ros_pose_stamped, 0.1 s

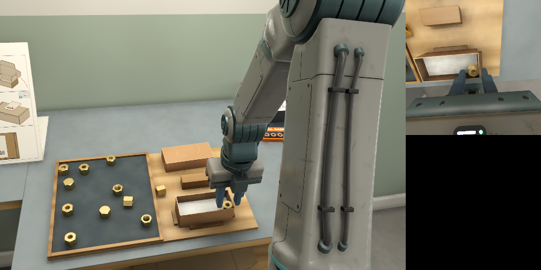R 448 -73 869, 1 0 -100, -2 -100 0, 31. Base. Camera -36 171 1509, 72 -25 -65, -25 -96 9
pose: {position: {x: 0.4476, y: -0.0731, z: 0.8694}, orientation: {x: 1.000, y: -0.010, z: 0.003, w: 0.001}}
gripper: {position: 0.0312}
base: {forward: 0.0000, left: 0.0000, turn_left: 0.000}

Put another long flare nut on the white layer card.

pose: {position: {x: 0.4511, y: -0.0693, z: 0.8723}, orientation: {x: 1.000, y: -0.010, z: 0.002, w: 0.000}}
gripper: {position: 0.0362}
base: {forward: 0.0001, left: 0.0000, turn_left: 0.000}
